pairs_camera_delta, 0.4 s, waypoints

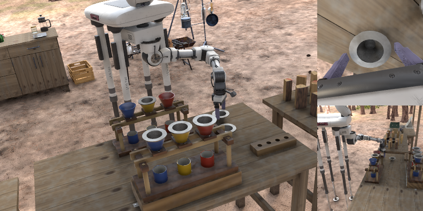R 359 39 1958, 12 89 45, -42 45 -79, 110. Base. Camera 1010, -12 -89 -45

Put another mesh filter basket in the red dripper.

position x=+1 y=+13 z=+7 rotation rx=-0.4 ry=+0.0 rz=-0.2 grip=-19 | base forward=+0 left=+0 turn_left=+0.0
